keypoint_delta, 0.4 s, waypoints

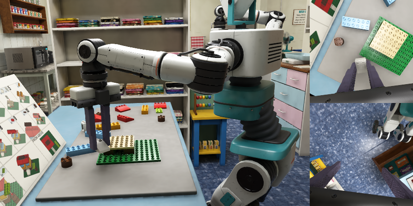R 368 141 1573, 0 100 0, -62 0 -78, 128. L -165 294 708, 0 100 0, 76 1 65, 31. Base. Camera 1222, -1 25 97, 100 3 0

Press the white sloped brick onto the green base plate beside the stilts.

R500500500 L534504530481499473519500530 B500500500
